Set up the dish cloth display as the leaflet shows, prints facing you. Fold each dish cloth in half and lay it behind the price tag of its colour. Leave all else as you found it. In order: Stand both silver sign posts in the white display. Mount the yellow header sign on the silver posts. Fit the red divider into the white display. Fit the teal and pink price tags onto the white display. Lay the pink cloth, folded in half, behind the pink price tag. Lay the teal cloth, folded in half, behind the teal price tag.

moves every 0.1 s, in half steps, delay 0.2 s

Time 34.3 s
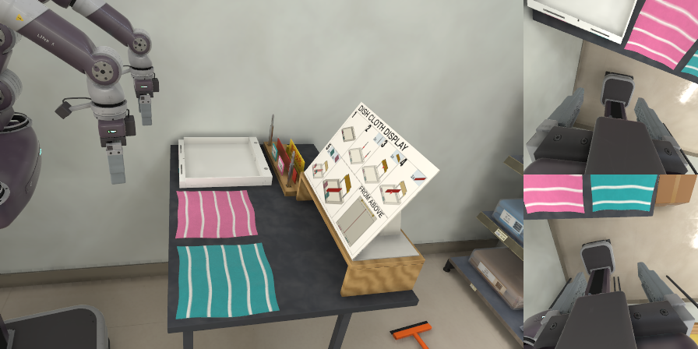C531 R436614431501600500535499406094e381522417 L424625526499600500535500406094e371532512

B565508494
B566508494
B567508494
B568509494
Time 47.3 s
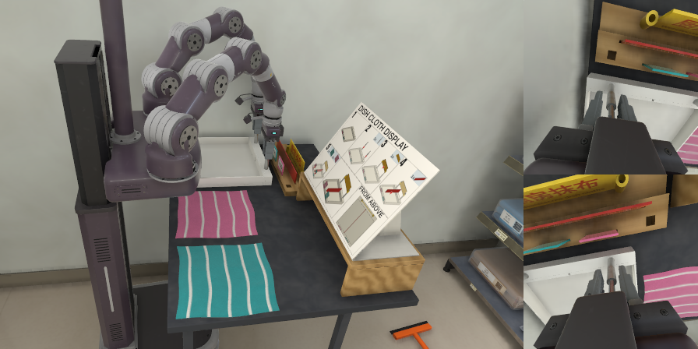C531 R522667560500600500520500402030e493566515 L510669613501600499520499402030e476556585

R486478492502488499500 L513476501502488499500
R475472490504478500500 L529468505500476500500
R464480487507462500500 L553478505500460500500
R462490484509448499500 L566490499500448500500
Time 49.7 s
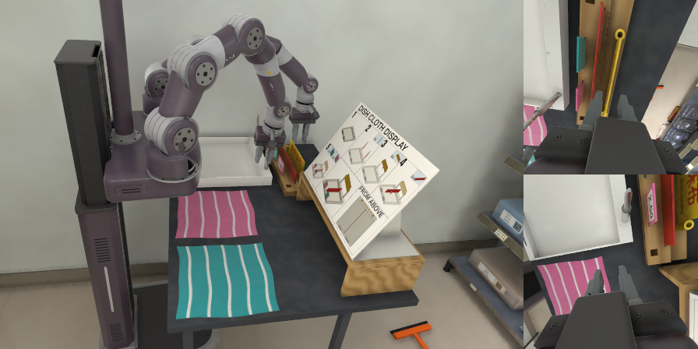C531 R517657532487597520598509520030e493547491 L552661582500600500598500520030e496566566

L499500498
R500500500
hold
hold
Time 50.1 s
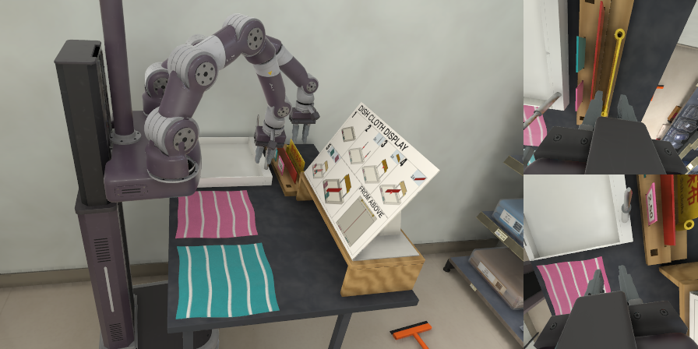C531 R517658532487597520598509520030e493547491 L552661582500600500598500520030e496566566

hold
L496524498
L496548498
L497552499
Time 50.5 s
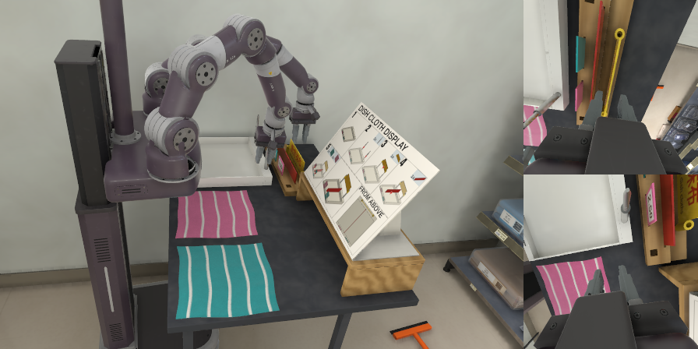C531 R517658532487597520598509520030e493547492 L552663582500600500598500520030e496567566

L500542500
L499538498
L496536498
L496522498
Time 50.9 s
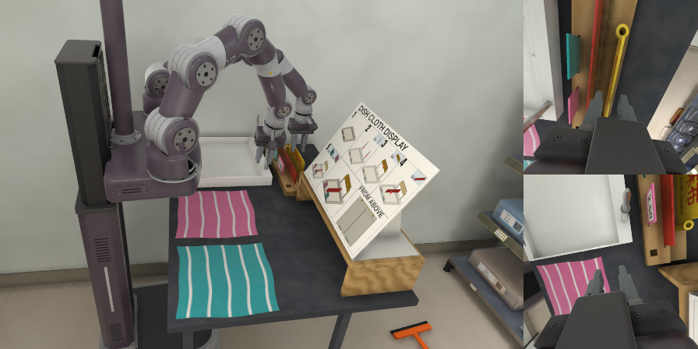C531 R517658532487597520598509520030e493547492 L552673582500600500598500520030e498573567

hold
L499498498
hold
L499498498500500500470
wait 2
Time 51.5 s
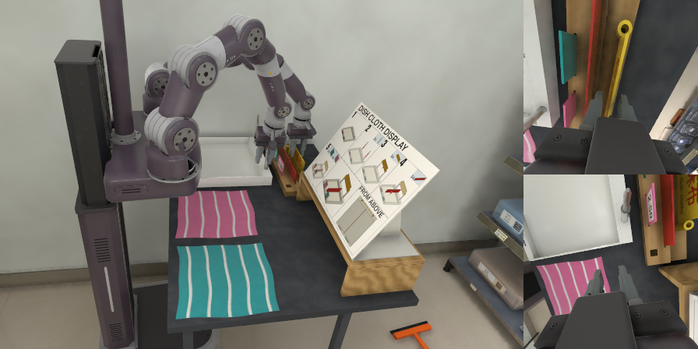C531 R517658532487597520598509520030e493547492 L552677582500600500598500520030e499576567

hold
L497494499
L497472499
L499448498
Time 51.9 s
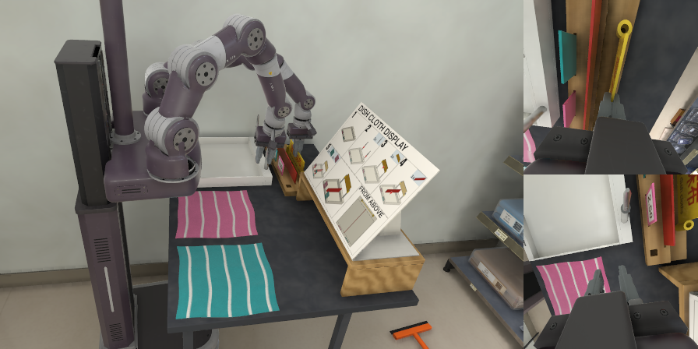C531 R517658532487597520598509520030e493547492 L552677582500600500598500520003e499576567

L499438498
L496436498
L490436499
L479436501
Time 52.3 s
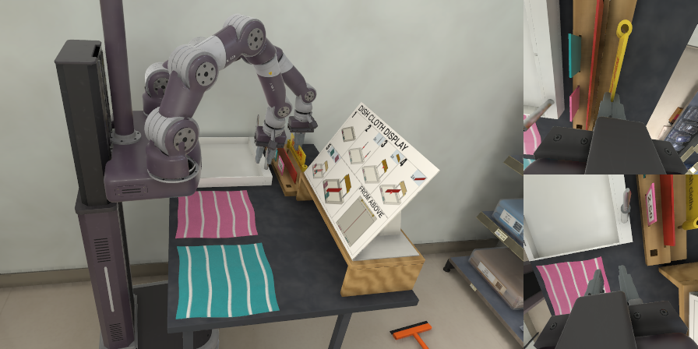C531 R517658532487597520598509520030e493547492 L552668582500600500598500520003e497570566

L457436503
L436436503
L424436503
L422438504
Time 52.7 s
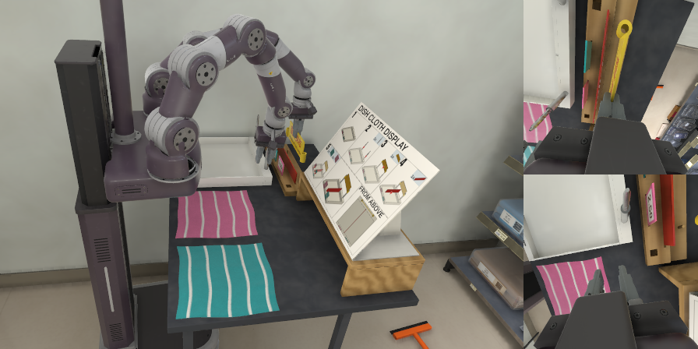C531 R517658532487597520598509520030e493547492 L545653583501600500598499520003e488554565

L421440505
L419444506
L416454505
L418464504501500502500
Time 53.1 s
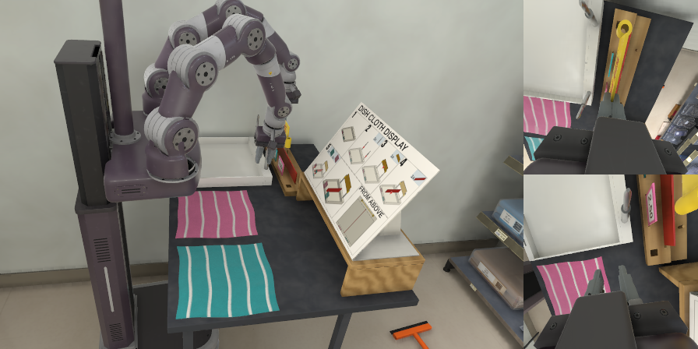C531 R517658532487597520598509520030e493547492 L531641584501600500598499520003e477543564

L444480502
hold
hold
hold
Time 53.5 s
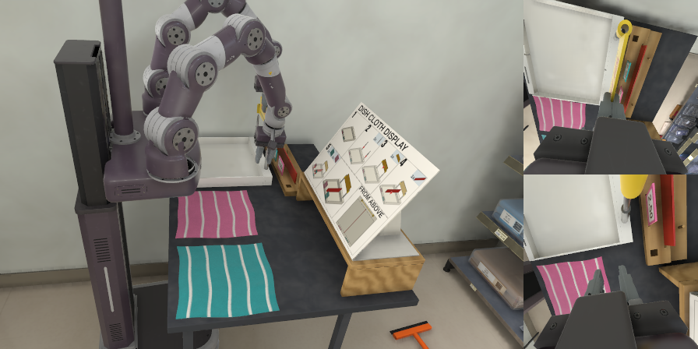C531 R517658532487597520598509520030e494547492 L515634585501600500598499520003e465534562

hold
hold
R496498498 L496496498
hold
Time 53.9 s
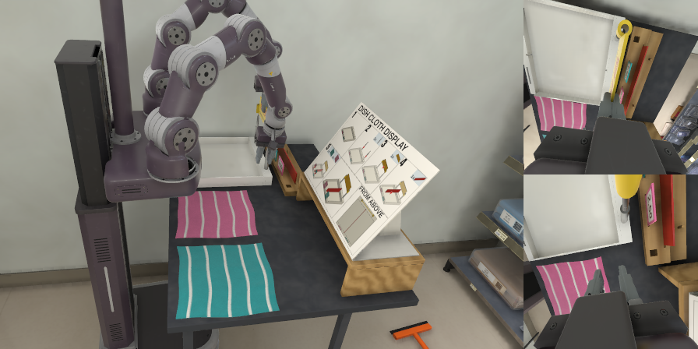C531 R517658532487597520598509520030e493547492 L515634585500600500598500520003e465535562

hold
hold
L499500498
L501504497499500498500
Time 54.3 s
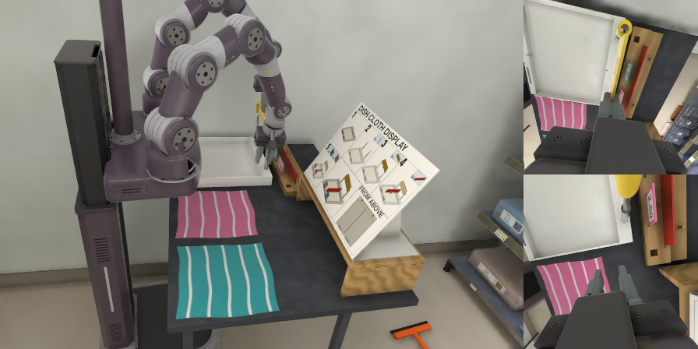C531 R517658532487597520598509520030e493547492 L515634585500600500598500520003e465535562

L501508497
L499510498
L498510497
L498508497
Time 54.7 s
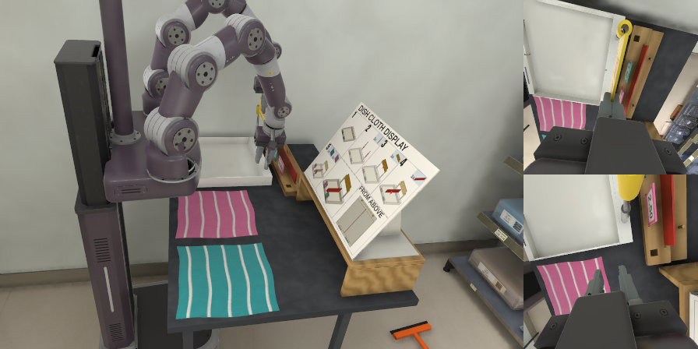C531 R517658532487597520598509520030e493547492 L516636585501600500598499520003e465535563

L498508497
L499508498
L499510498
L499510498
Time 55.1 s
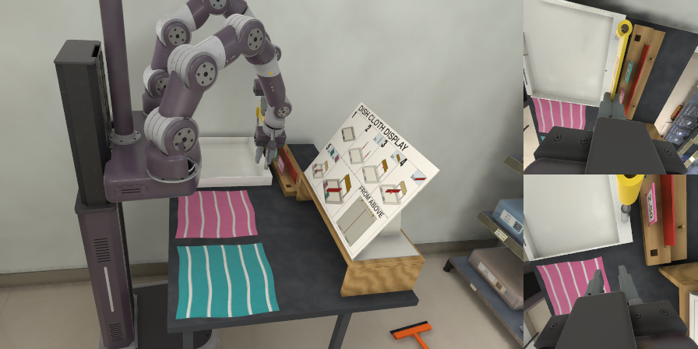C531 R517658532487597520598509520030e493547492 L516638585501600500598499520003e466536563

L499508498
L499508498
L499508498
L498508497
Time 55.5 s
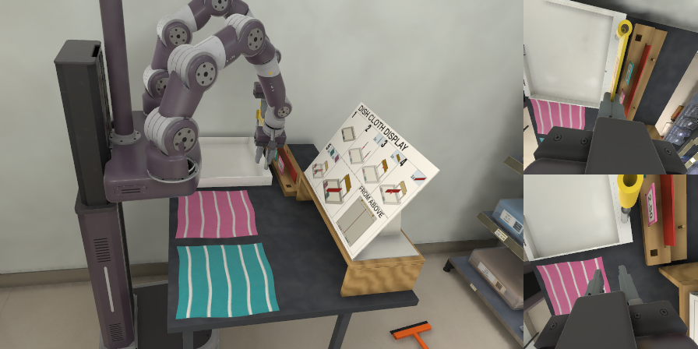C531 R517658532487597520598509520030e493547492 L516641585501600500598499520003e467537564

L496508498
L497508499
L499508498
L499508498
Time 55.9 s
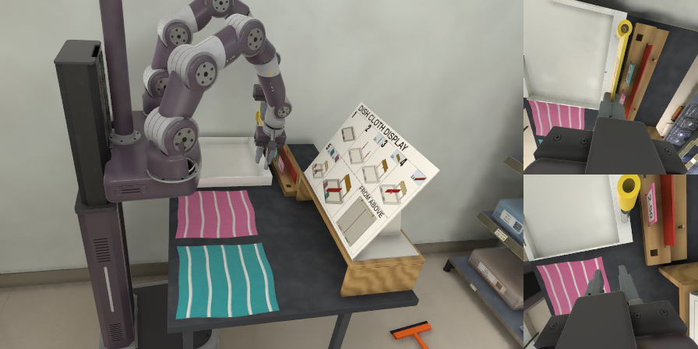C531 R517658532487597520598509520030e493547492 L515643585501600500598499520003e469538564

L499508498
L498508497
L498508497
L499508498
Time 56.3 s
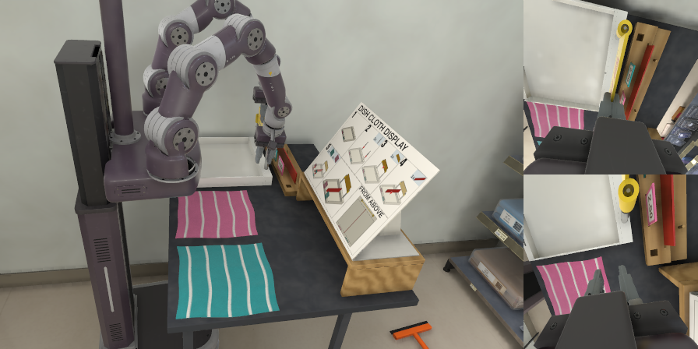C531 R517658532487597520598509520030e493547492 L516645585501600500598499520003e469539565

L499508498
L499508498
L499510498
L499508498
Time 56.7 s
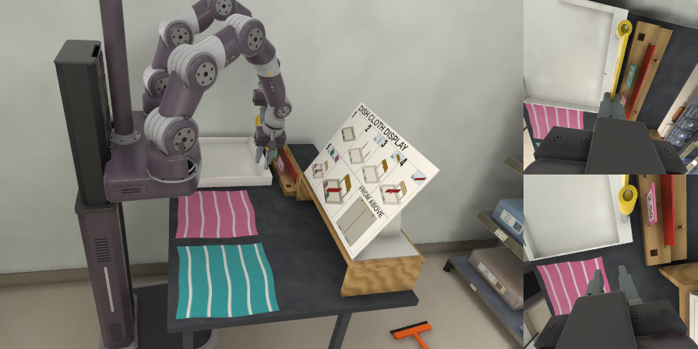C531 R517658532487597520598509520030e493547492 L516648585501600500598499520003e471540565

L499508498
L499508498
hold
hold
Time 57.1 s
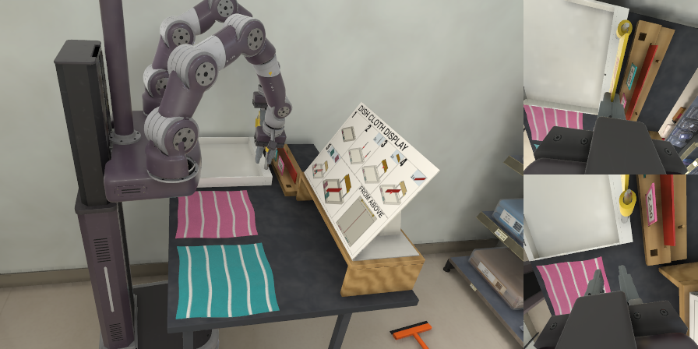C531 R517658532487597520598509520030e493547492 L516650585501600500598499520003e472541566

hold
L499498498
hold
hold
hold
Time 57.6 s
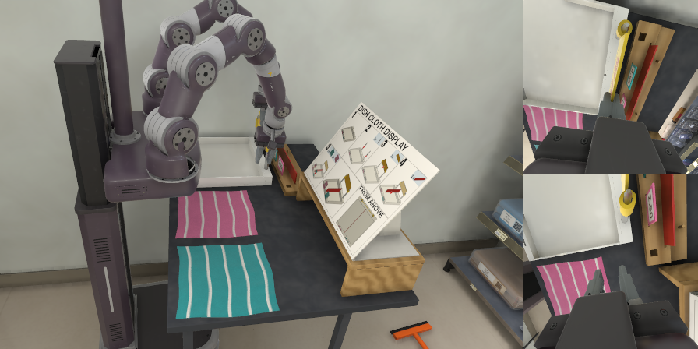C531 R517658532487597520598509520030e494547492 L516650585501600500598499520003e472541566

L499498498500500500527
hold
hold
hold
R501498494 L498486497
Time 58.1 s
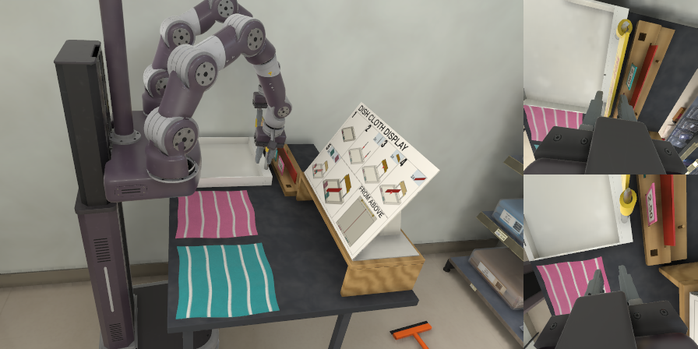C531 R517658532487597520598509520030e493547492 L516650585501600500598500520030e472542566

R507498484 L498458497
R510498475 L510436494
R512498471 L538434488
R514498473 L561462485
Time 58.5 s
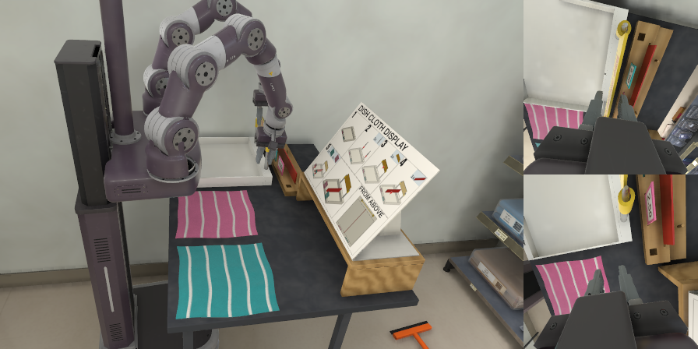C531 R518658530487597520598509520030e494547490 L516644585501600500598499520030e469538564

R515500474 L571518486
R516500476 L567566486
R515498474 L556590488
R512498474 L549596488
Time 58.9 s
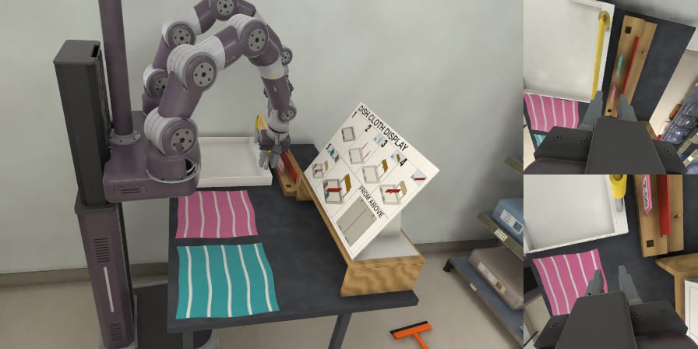C531 R521658525487597520598509520030e496547488 L527640582500600500598500520030e475541563

R512498474 L546596487
R509498478 L537582491
R504498488 L518544496
L503514498
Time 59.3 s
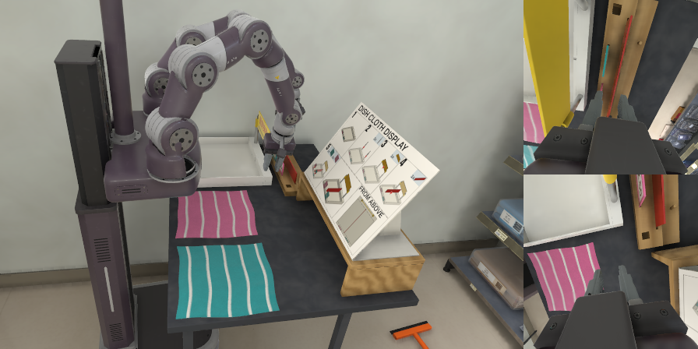C531 R524658520487597520598508520030e497546485 L539660580500600500598500520030e489557565

R496498498
hold
hold
hold
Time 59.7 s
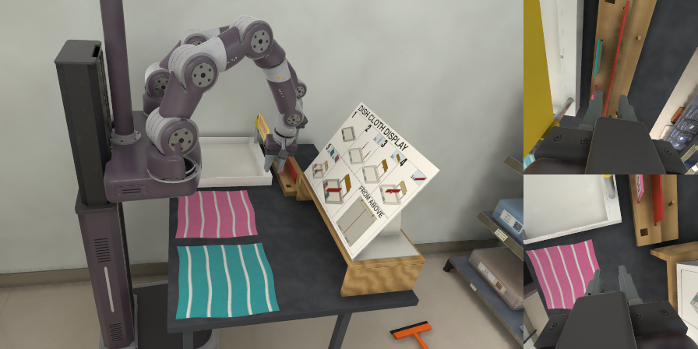C531 R525658518487597520598509520030e498546484 L542665580500600500598500520030e492561565

L502500499
hold
hold
L498524501
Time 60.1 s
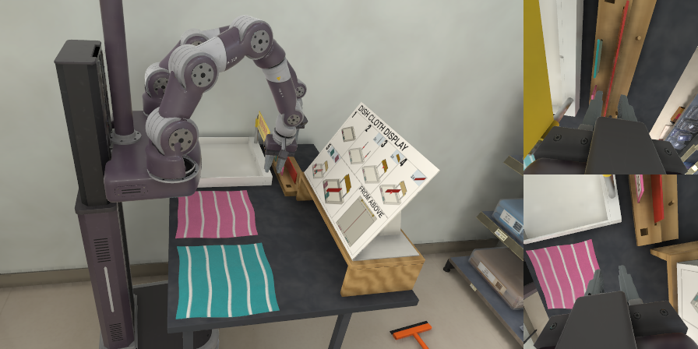C531 R525658518487597520598509520030e498546484 L542666580500600500598500520030e492562565

L497550502501500502500
L496554500
L497544499
L497538499
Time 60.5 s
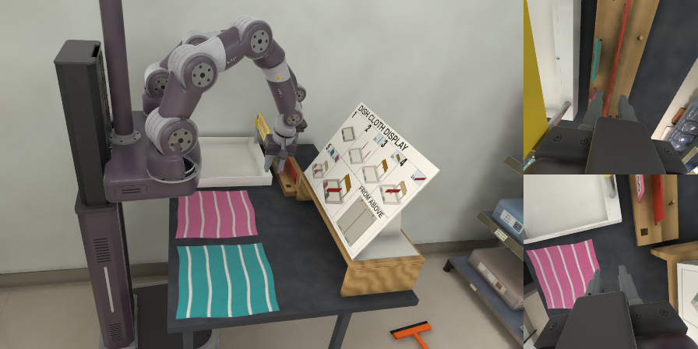C531 R525658518487597520598509520030e498546484 L542673580499600500598501520030e495568566

L497536499
L497524499
hold
L499498498
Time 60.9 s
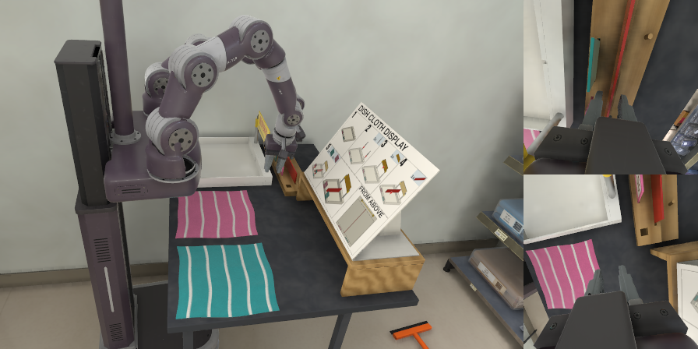C531 R525658518487597520598509520030e498546484 L542681580499600500598501520030e497573567

hold
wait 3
L497496499
hold
hold
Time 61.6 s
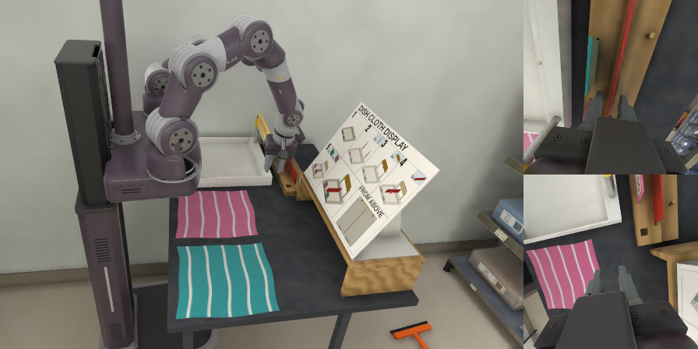C531 R525658518487597520598509520030e498546484 L542682580500600500598500520030e497573566

hold
L499498498500500500470
hold
hold
hold
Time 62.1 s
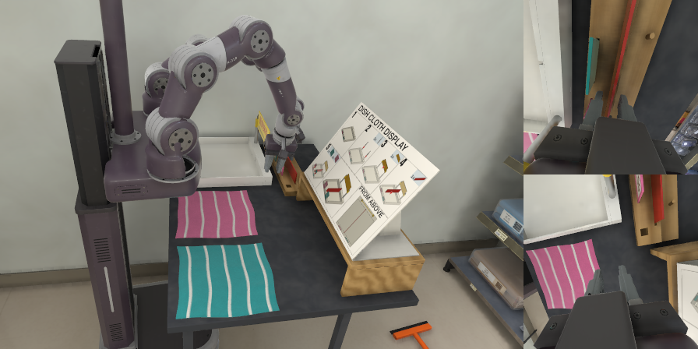C531 R525658518487597520598509520030e498546484 L542681580500600500598500520016e497573567

L497484499
L497458499
L499438498
L497432495
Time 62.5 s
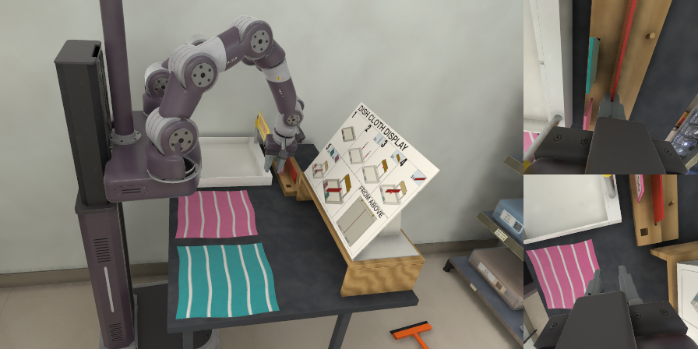C531 R525658518487597520598509520030e498546484 L542680580500600500598500520003e496572566

L494434490500506500500
L489436483500520500500
L485438476500530500500
L482440471500534500500
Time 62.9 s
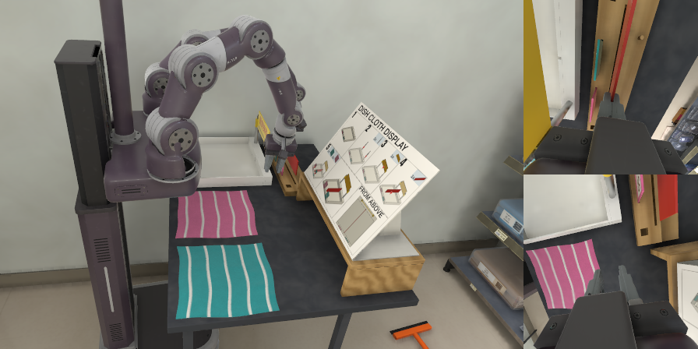C531 R525658518487597520598509520030e498546484 L541665579500600500599500516003e491559564

L481442470499536503500
L481442470499536503500
L480444472500536500500
L480448472500536500500
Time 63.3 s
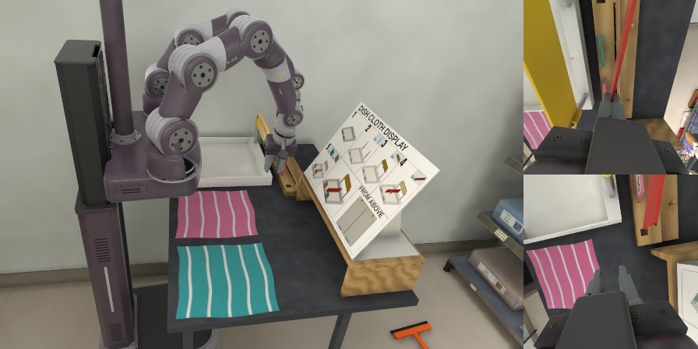C531 R525658518487597520598509520030e498546484 L538654574500600500600500493003e486552561

L481452474501536502500
L481456477501536502500
L474452474498536501500
L462444470498536501500
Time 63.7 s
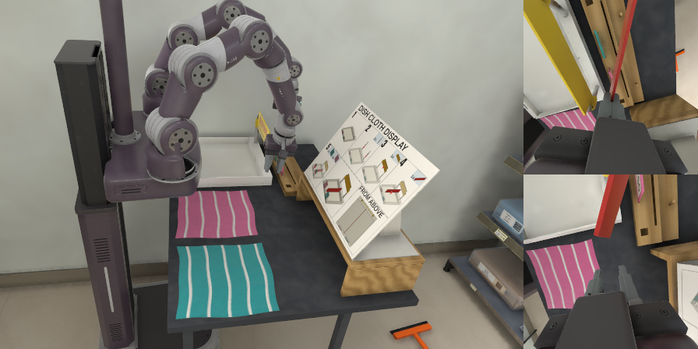C531 R525658518487597520598509520030e498546484 L533642567500600501593500463003e478542556

L451446471500536500500
L442460480501536502500
L441474492499536503500
L441486504499536503500
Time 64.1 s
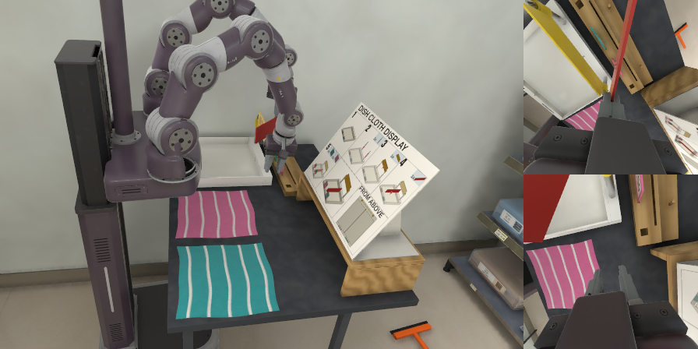C531 R525658518487597520598509520030e498546484 L525631562501600500579500439003e466534552

L440494509501536502500
L436498512500536500500
L447498510500528500500
L474498504
